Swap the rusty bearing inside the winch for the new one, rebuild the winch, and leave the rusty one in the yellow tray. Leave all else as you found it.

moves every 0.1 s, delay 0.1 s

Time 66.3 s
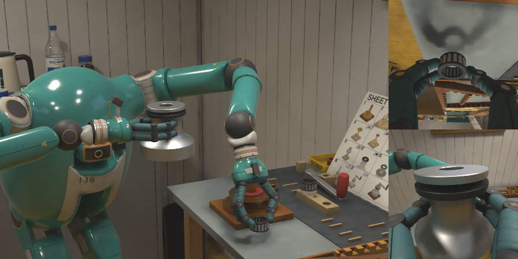C515 R482593611593500536536500407064t500459645i512540646m488540646e357606568 L538647595518589458592500540039t500528645i512472647m488472647e533577692

L512454515
L502456527
L496458534
L493459536
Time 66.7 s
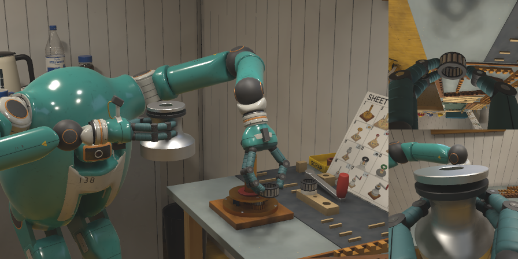C515 R482593611593500536536500407064t500459645i512540646m488540646e357606568 L544626601518589458592500540039t500528645i512472647m488472647e534569701

L492460537e500479536
L492463539
L491472544
L490482547
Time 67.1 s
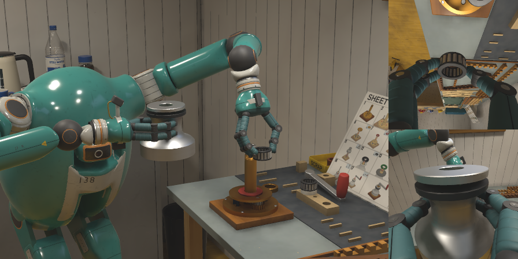C515 R482593611593500536536500407064t500459645i512540646m488540646e357606568 L540609618518589458592500540039t500528645i512472647m488472647e534561717

L490492546
L491501540
L494508525
L497511510
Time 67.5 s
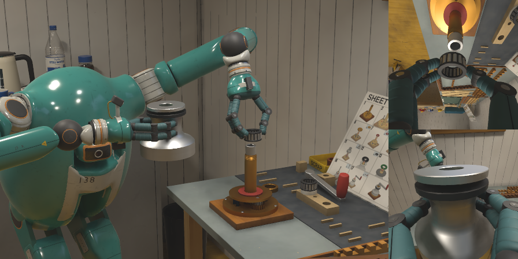C515 R482593611593500536536500407064t500459645i512540646m488540646e357606568 L536605637518589458592500540039t500528645i512472647m488472647e534561736

L499508502
L500503500
hold
hold
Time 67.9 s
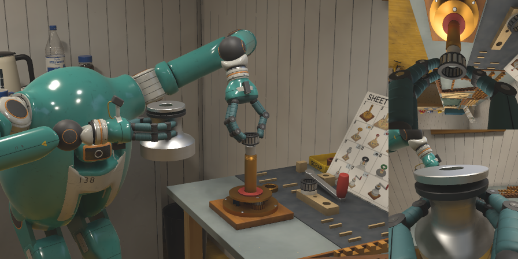C515 R482593611593500536536500407064t500459645i512540646m488540646e357606568 L536608640518589458592500540039t500528645i512472647m488472647e535563738

L500506500
L501513500
L501517500
L500517501
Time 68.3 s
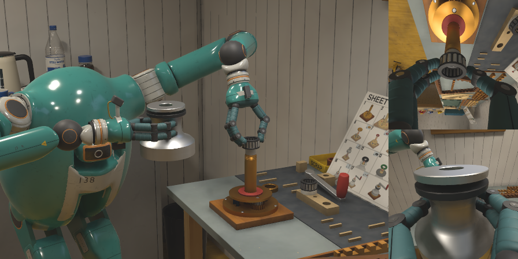C515 R482593611593500536536500407064t500459645i512540646m488540646e357606568 L536612640518589458592500540039t500528645i512472647m488472647e535563738

L499514501e500501500
L499510501
L499504500
hold
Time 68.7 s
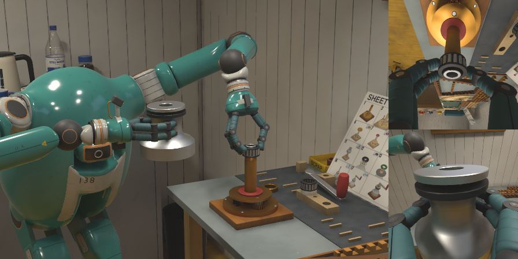C515 R482593611593500536536500407064t500459645i512540646m488540646e357606568 L536617640518589458592500540039t500528645i512472646m488472647e535564739

L500504500
hold
hold
L499501500
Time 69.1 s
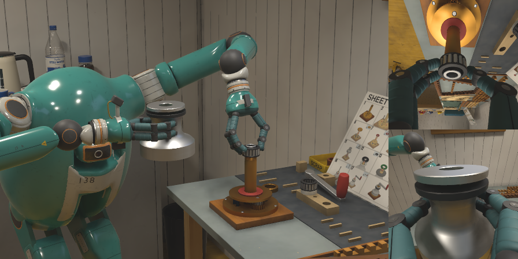C515 R482593611593500536536500407064t500459645i512540646m488540646e357606568 L536617640518589458592500540039t500528645i512472646m488473646e535564739

L499499500
hold
L499500500
L499501500
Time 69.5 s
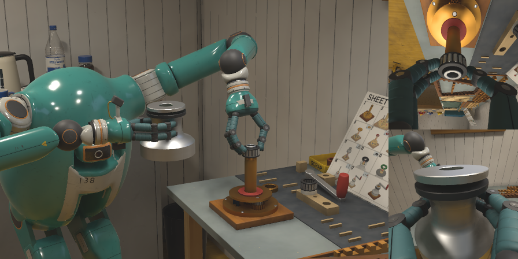C515 R482593610593500536536500407064t500459645i512540646m488540646e357606568 L536617639518589458592500540039t500528645i512472646m488473647e535564738

L499502501
L500502501
hold
hold
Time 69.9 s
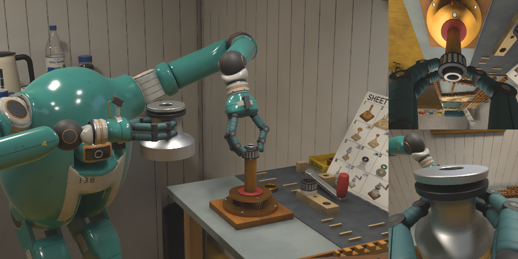C515 R482593611593500536536500407064t500459645i512540646m488540646e357606568 L536618640518589458592500540039t500528645i512472646m488473647e535565738

hold
L499506500
L499513500
L499522500
L500528501
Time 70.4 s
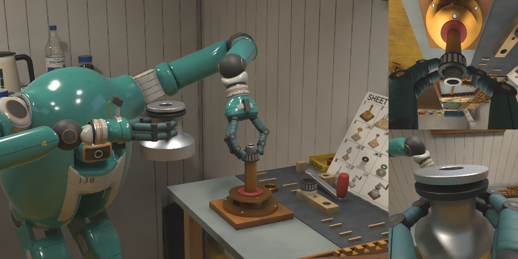C515 R482593611593500536536500407064t500459645i512540646m488540646e357606568 L535621639518589458592500540039t500528645i512472646m488473647e536566738

L499531501
L499531501
L499527501e502504496
L499522501
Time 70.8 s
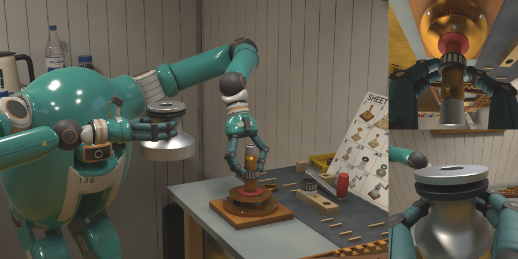C515 R482593611593500536536500407064t500459645i512540646m488540646e357606568 L536634639518589458592500540039t500528645i512472646m488473647e537570737

L499515501
L499510501
L499504501
hold
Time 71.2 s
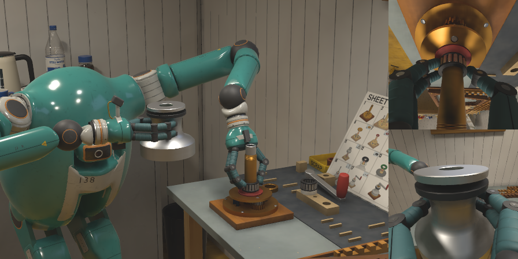C515 R482593611593500536536500407064t500459645i512540646m488540646e357606568 L536641639518589458592500540039t500528645i512472646m488473647e538571736

L499500501
hold
Lt500488497i500509498m500509498
Lt500496499i500503499m500503499
Lt500501500i500499500m500499500
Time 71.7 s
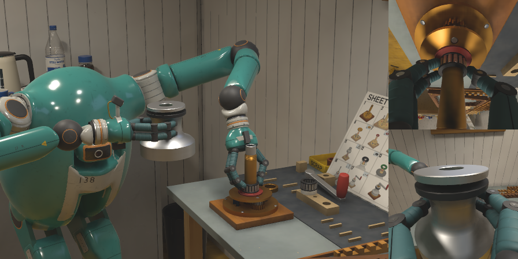C515 R482593611593500536536500407064t500459645i512540646m488540646e357606568 L536642639518589458592500540039t500528645i512472646m488473647e538571735

Lt500502500i500498500m500498500
Lt500503500i500497500m500497500
Lt500504500i500495500m500496500
Lt500510500i500490500m500490500
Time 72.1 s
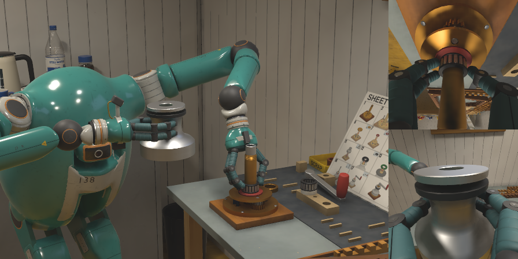C515 R482593611593500536536500407064t500459645i512540646m488540646e357606568 L535642640518589458592500540045t500532646i512470646m488470647e538571735

hold
Lt500506500
hold
L500498500
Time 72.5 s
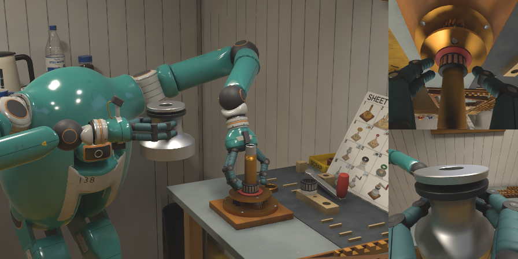C515 R482593611593500536536500407064t500459645i512540646m488540646e357606568 L535642640518589458592500540062t500540646i512461646m488461647e538571736

L500493500
L500485500
L500473500
L499464500
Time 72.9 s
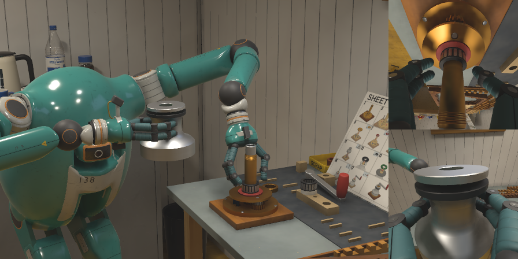C515 R482593611593500536536500407064t500459645i512540646m488540646e357606568 L536637639518589458592500540062t500540646i512461646m488461647e538570736

L499459501
L500457500
L501457500e494486501
L503459501502500501500
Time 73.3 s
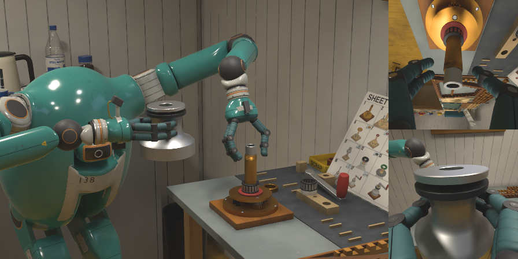C515 R482593611593500536536500407064t500459645i512540646m488540646e357606568 L535619639518589458592500540062t500540646i512461646m488461647e536566738

L510469504507500503500
L517481506512500505500
L521492508516500506500
L523498509517500507500
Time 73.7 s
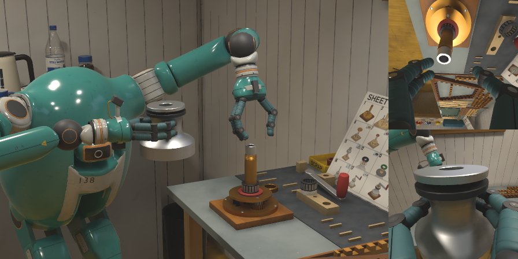C515 R482593611593500536536500407064t500459645i512540646m488540646e357606568 L541607642513595470592500539062t500540646i512461646m488461647e534561735

L526503511517500507500
L529507512516500506500
L533515514513500505500
L535524516509499503500
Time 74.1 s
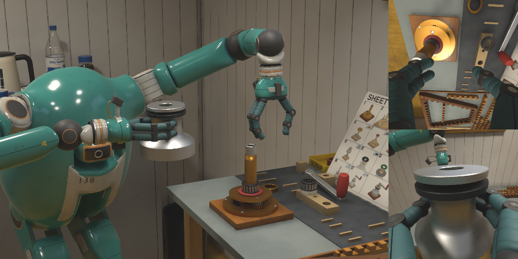C515 R482593611593500536536500407064t500459645i512540646m488540646e357606568 L552609647502600494592501539062t500540646i512461646m488461647e535561724

L536531518505499501500
L535534518e505512505
L534535518
L532534516
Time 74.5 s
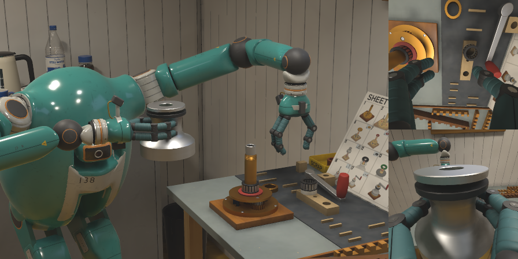C515 R482593611593500536536500407064t500459645i512540646m488540646e357606568 L568623655500600500592500540062t500540646i512461646m488461647e537567723

L527534514
L519531510
L510524505
L503517501
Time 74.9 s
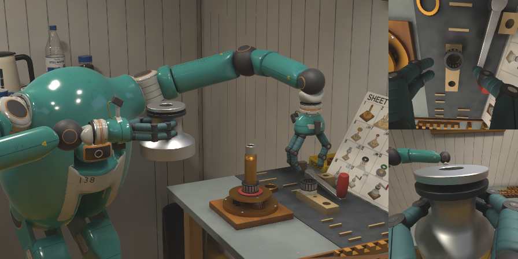C515 R482593611593500536536500407064t500459645i512540646m488540646e357606568 L579638660500600500592500540062t500540646i512461646m488461647e539574724

L500508500
L499502500
hold
hold
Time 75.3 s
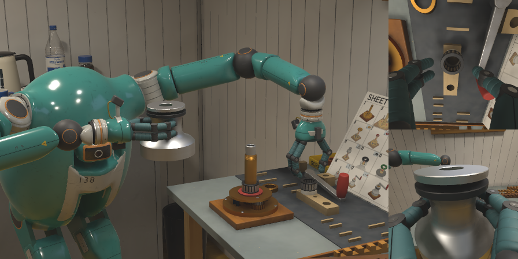C515 R482593611593500536536500407064t500459645i512540646m488540646e357606568 L579641660500600500592500540062t500540646i512461646m488461647e540575724

L500505500
L500511499
L500515499
L500517499
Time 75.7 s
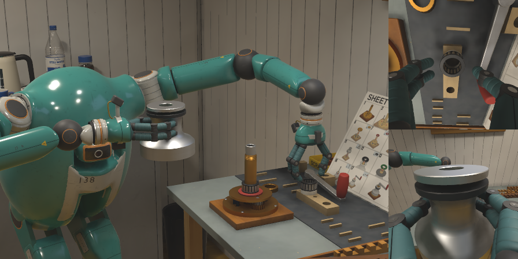C515 R482593611593500536536500407064t500459645i512540646m488540646e357606568 L579644660500600500592500540062t500540646i512461646m488461647e540576724

L500518500
L500517500
L500514500
L499511500
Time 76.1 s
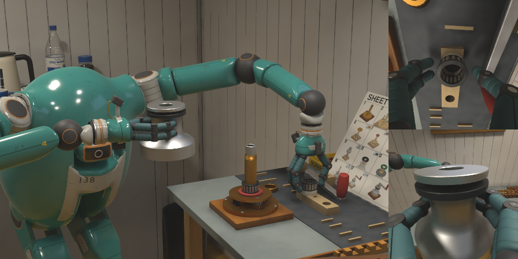C515 R482593611593500536536500407064t500459645i512540646m488540646e357606568 L579652660500600500592500540062t500540646i512461646m488461647e541579723

L499506500
hold
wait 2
Lt500495500i500505500m500505500
hold
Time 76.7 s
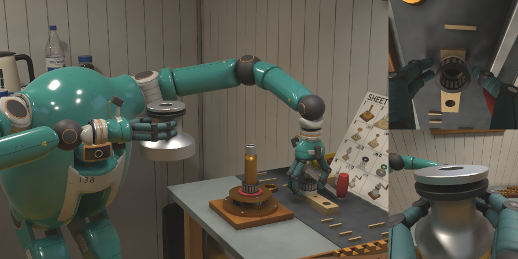C515 R482593611593500536536500407064t500459645i512540646m488540646e357606568 L579654659500600500592500540062t500540646i512461646m488461647e541581723

Lt500495500i500505500m500505500
Lt500495500i500505500m500505500
Lt500495500i500505500m500505500
Lt500495500i500505500m500505500
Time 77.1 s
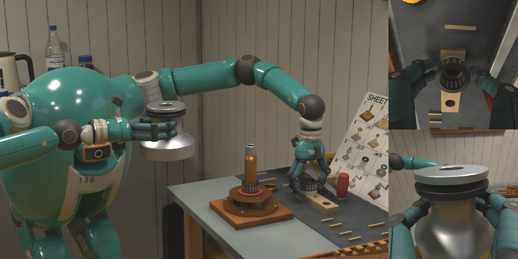C515 R482593611593500536536500407064t500459645i512540646m488540646e357606568 L579654660500600500592500540051t500534646i512467647m488467647e541581723

Lt500495500i500505500m500505500
Lt500495500i500505500m500505500
Lt500495500i500505500m500505500
Lt500499500i500505500m500505500
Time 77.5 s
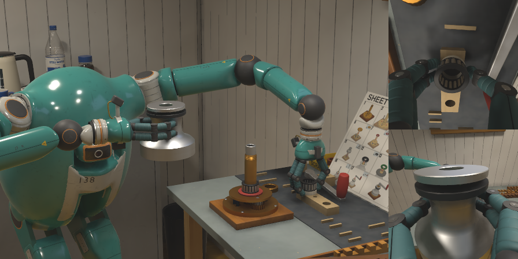C515 R482593611593500536536500407064t500459645i512540646m488540646e357606568 L579654660500600500592500540040t500529646i512472647m488472647e541581723

Lt500496499i500502499m500503499
Lt500491497i500505498m500506498
Lt500485496i500508498m500509498
Lt500485496i500509498m500510498
Li500510498m500511497
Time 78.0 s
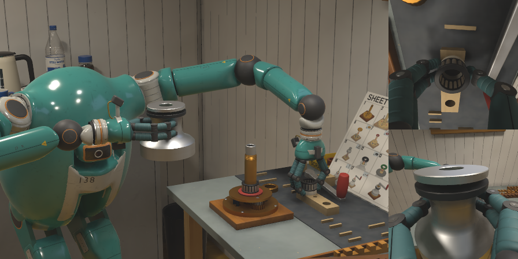C515 R482593611593500536536500407064t500459645i512540646m488540646e357606568 L579654660500600500592500540038t500528645i512473646m488473647e541581723

hold
hold
L500493500
L500484500
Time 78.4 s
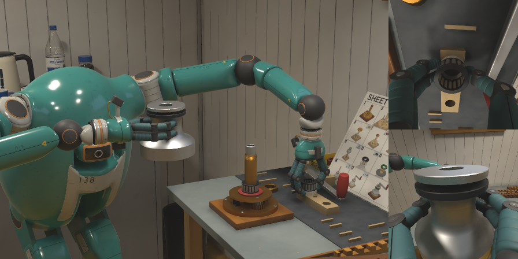C515 R482593611593500536536500407064t500459645i512540646m488540646e357606568 L579654660500600500592500540037t500527645i512473646m488473647e541581723

L500472501
L499463500e496483501
L493456497
L486453494
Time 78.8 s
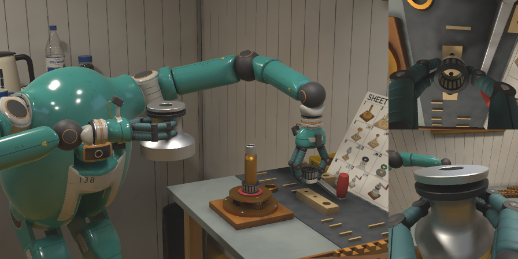C515 R482593611593500536536500407064t500459645i512540646m488540646e357606568 L579643660500600500592500540037t500527645i512473646m488473647e540576723

L477456490
L471461486
L467463485
L466464484
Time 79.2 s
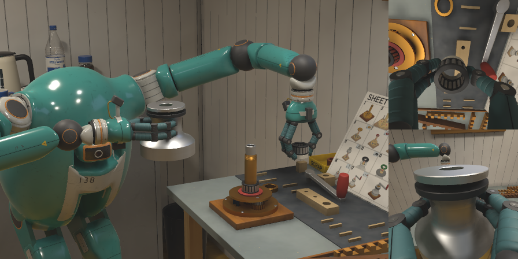C515 R482593611593500536536500407064t500459645i512540646m488540646e357606568 L570624655501600500592500540037t500527645i512473646m488473647e538568723

L465466484
L463469483
L459478481e492485488
L457488480e492487487
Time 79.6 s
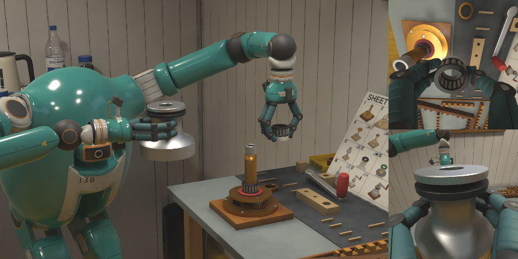C515 R482593611593500536536500407064t500459645i512540646m488540646e357606568 L554609648500600500592500540037t500527645i512473646m488473647e535562720

L461497482
L468503485
L480508491
L492511497
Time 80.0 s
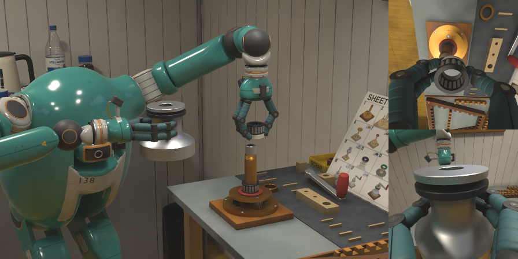C515 R482593611593500536536500407064t500459645i512540646m488540646e357606568 L538607640500600500592499540037t500527645i512473646m488473647e532558714

L499508500
hold
hold
hold
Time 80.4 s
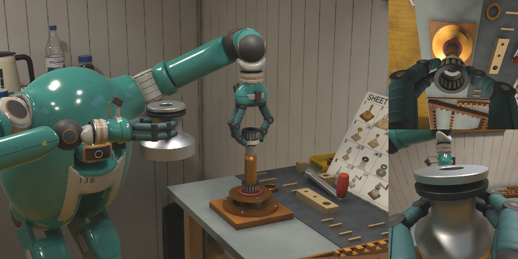C515 R482593611593500536536500407064t500459645i512540646m488540646e357606568 L536610639500600500592500540037t500527645i512473646m488473647e533559713

L500506501
L501513501
L501517501
L500517500
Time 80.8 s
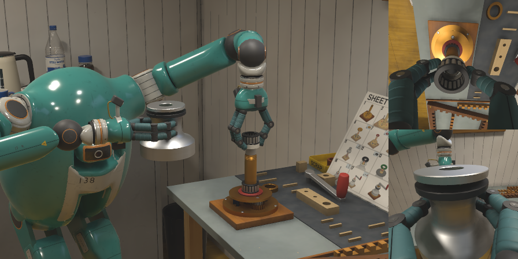C515 R482593611593500536536500407064t500459645i512540646m488540646e357606568 L536614639500600500592500540037t500527645i512473646m488473647e533560714

L499514500
L499510500
L500505501
hold
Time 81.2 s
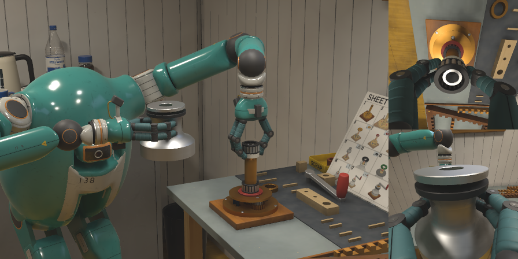C515 R482593611593500536536500407064t500459645i512540646m488540646e357606568 L536620639500600500592500540037t500527645i512473646m488473647e534562714

hold
L499503501
L499507501
L500512501
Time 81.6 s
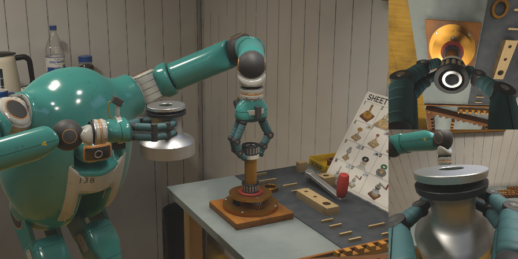C515 R482593611593500536536500407064t500459645i512540646m488540646e357606568 L536621639500600500592500540037t500527645i512473646m488473647e535563714

L500516501
L500522501
L500527501e503508498
L500525501e502505500
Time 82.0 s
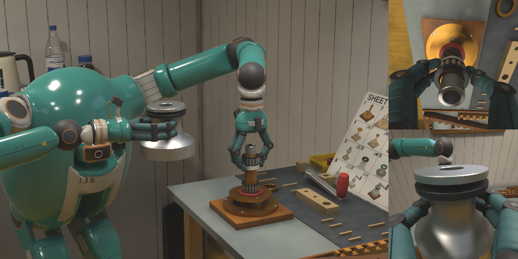C515 R482593611593500536536500407064t500459645i512540646m488540646e357606568 L536629639500600500592500540037t500527645i512473646m488473647e536566714

L499519501
L499513501
L500510501
hold
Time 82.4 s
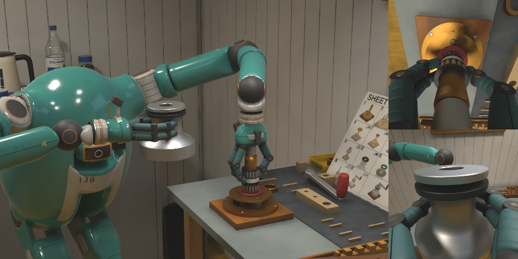C515 R482593611593500536536500407064t500459645i512540646m488540646e357606568 L536637639500600500592500540037t500527645i512473646m488473647e537568713

hold
L500501501t500489497i500509498m500510498
Lt500495499i500504499m500505499
Lt500501500i500499500m500499500
Lt500502500i500498500m500498500
Lt500503500i500497500m500497500
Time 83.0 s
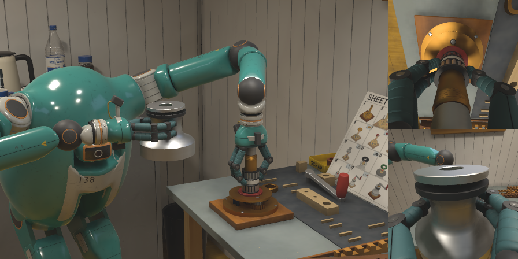C515 R482593611593500536536500407064t500459645i512540646m488540646e357606568 L536638639500600500592500540038t500528646i512473646m488472647e537568713

Lt500503500i500496500m500496500
Lt500509500i500491500m500491500
Lt500510500i500491500m500491500
hold
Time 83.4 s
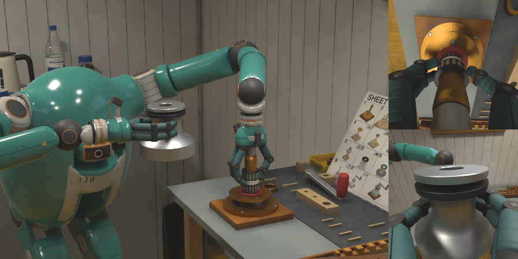C515 R482593611593500536536500407064t500459645i512540646m488540646e357606568 L536638639500600500592500540047t500532646i512468647m488468647e537568713

Li500496500
Lt500502500
hold
hold
L500496500
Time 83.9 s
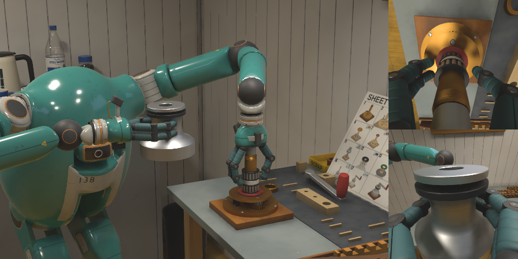C515 R482593611593500536536500407064t500459645i512540646m488540646e357606568 L536638639500600500592500540062t500540646i512461647m488461647e537568713

L500489500
L500477500
L500466500
R502498502 L499460500
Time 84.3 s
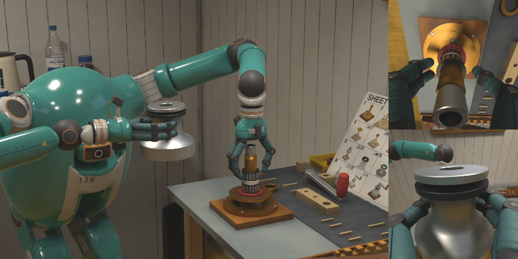C515 R482593611593500536536500407064t500459645i512540646m488540646e357606568 L536631639500600500592500540062t500540646i512461647m488461647e536567714

R507498505 L499457500
R514498508 L501458503500501500500
R520498510 L503460506500502500500
R525498514 L508472518500505500500
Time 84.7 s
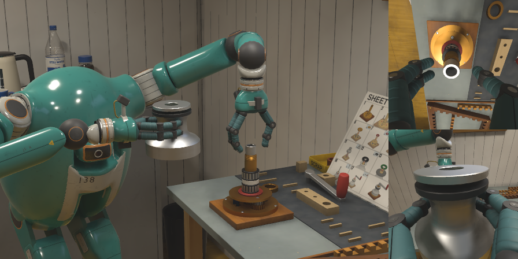C515 R486593613593500536536500407064t500459645i512540646m488540646e362611567 L536613640500600500592500539062t500540646i512461647m488461647e534561714

R530498517 L514487534500510500500e502497531
R533498519 L519504543500514500500
R534497519 L519516543500517500500
R534498518e543511509 L516528537501518500500
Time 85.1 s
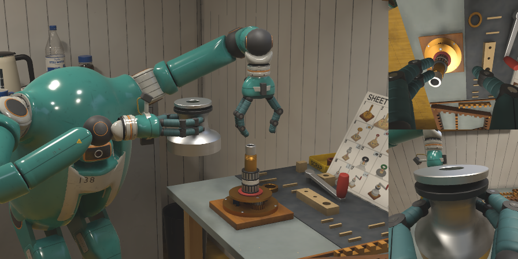C515 R500593620593500536536500407064t500459645i512540646m488540646e380621569 L543609654500600499597500523062t500540646i512461647m488461647e534560726

R533499518e541508511 L513535531501518501500
R533498518e539507512 L512539529500518501500
R533498518e538505514 L512540528500518500500
R533498518e536503515 L512540527500518500500
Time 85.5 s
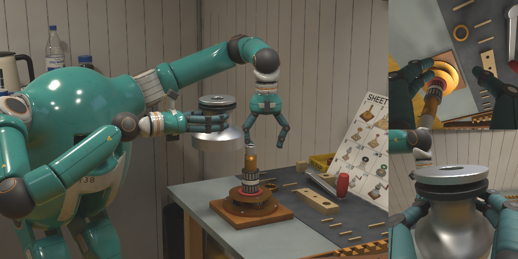C515 R515593628593500536536500407064t500459645i512540646m488540646e399625574 L549625668500600500600500495062t500540646i512461647m488461647e536567741

R533498519e535501516 L511540526500517500500
R532498518e533500517 L508539521500513500500
R531499517e530499518 L505537513500508500500
R523507513e520503515 L502530506500504500500
